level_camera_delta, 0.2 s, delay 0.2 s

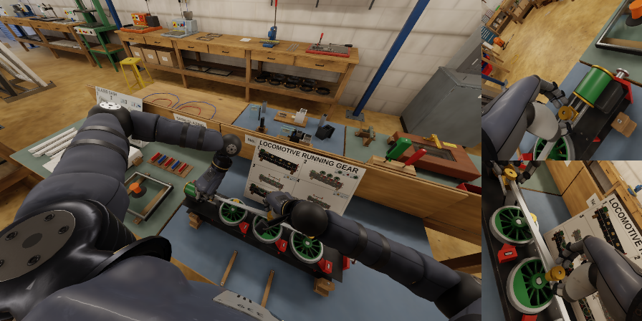R 107 539 236, 1 100 -1, -27 1 96, 31, tips 14 24 124, 23 69 125, 7 70 125, -10 41 64, -22 40 57. L -121 538 317, 0 100 0, 75 0 66, 30, tips 15 -24 124, 24 -69 125, 6 -69 125, -10 -41 60, -21 -40 54. Base. Camera 719, 0 74 67, 100 0 0

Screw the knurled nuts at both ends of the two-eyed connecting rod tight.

R500500500500411501501t500501500i500500500m500500500r500500502l501500502 L500500499500412500499t500500500i500500500m501500500r500501505l500500502 B500500500
